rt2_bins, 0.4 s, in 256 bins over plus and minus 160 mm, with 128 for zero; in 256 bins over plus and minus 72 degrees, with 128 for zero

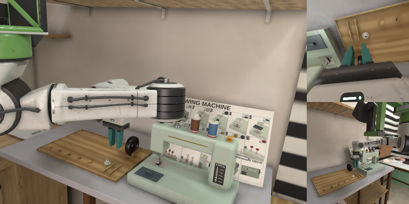R 761 81 106, 0 0 -100, -14 99 0, 24. Base. Camera 126 -556 540, 78 57 -27, 60 -79 6

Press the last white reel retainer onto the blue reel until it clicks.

0 119 151 100 128 128 128 189 128 128 128
